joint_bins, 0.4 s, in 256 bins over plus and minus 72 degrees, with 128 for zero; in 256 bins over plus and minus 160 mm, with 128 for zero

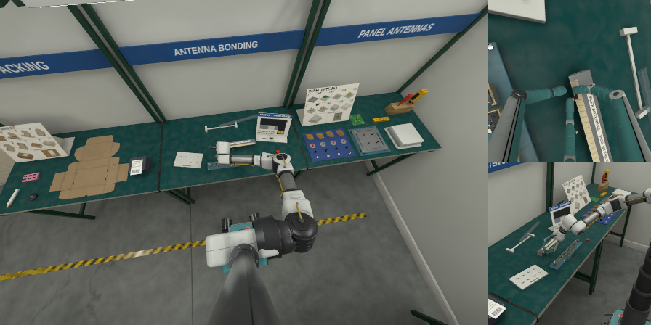R joints 61 14 -94 82 37 -62 125, 681 75 34, 46 14 -88, 67 -70 24, 15, tips 0 -13 199, 12 6 199, -11 7 199. Torso joints 458. Base. Camera 39 -14 1160, 41 -6 -91, -16 -99 0

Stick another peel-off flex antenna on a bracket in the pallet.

129 127 129 127 132 127 126 16 128 128 128 127 128 127 128 128 128 128 128 128 128
